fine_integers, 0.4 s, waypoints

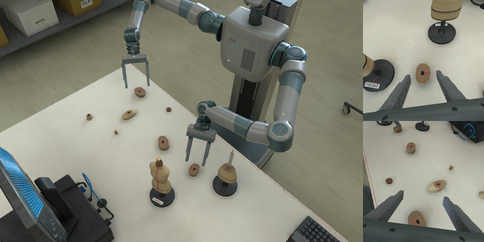R 492 -400 853, 42 47 -78, 75 -66 0, 108. L 634 119 789, 52 21 -83, 36 -93 -1, 70. Base. Camera 1288 579 2048, -49 -41 -77, -65 76 0
49237,-39998,85291,-24921,-11197,-8790,10755,63364,11903,78850,-28527,-5280,-8731,6956,0,0,0

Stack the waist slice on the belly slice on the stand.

49258,-40000,85278,-24916,-11190,-8788,10755,65643,12917,75220,-28567,-5315,-8766,6956,5,-21,3
